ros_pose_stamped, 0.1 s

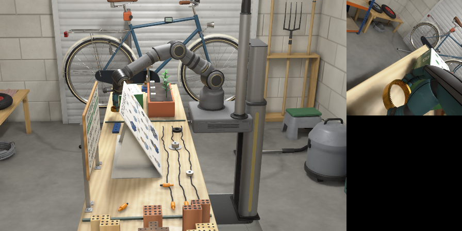R 564 61 58, 0 0 -100, 18 -98 0, 50, tips 13 8 105, 20 71 105, 6 71 105. Base. Camera 387 2122 766, -5 -94 -34, -100 6 0
pose: {position: {x: 0.5637, y: 0.0609, z: 0.0582}, orientation: {x: -0.996, y: -0.089, z: -0.001, w: 0.001}}
gripper: {position: 0.0498}
thumb: {thumb_x: 0.0128, thumb_y: 0.0084, thumb_z: 0.1045}
index: {index_x: 0.0200, index_y: 0.0710, index_z: 0.1052}
middle: {middle_x: 0.0055, middle_y: 0.0706, middle_z: 0.1050}
base: {forward: 0.0000, left: 0.0000, turn_left: 0.000}

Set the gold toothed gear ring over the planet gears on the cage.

pose: {position: {x: 0.5576, y: 0.0411, z: 0.1147}, orientation: {x: -0.996, y: -0.089, z: -0.001, w: 0.001}}
gripper: {position: 0.0353}
thumb: {thumb_x: 0.0139, thumb_y: 0.0293, thumb_z: 0.1013}
index: {index_x: 0.0189, index_y: 0.0593, index_z: 0.1043}
middle: {middle_x: 0.0055, middle_y: 0.0600, middle_z: 0.1033}
base: {forward: 0.0000, left: 0.0001, turn_left: 0.000}
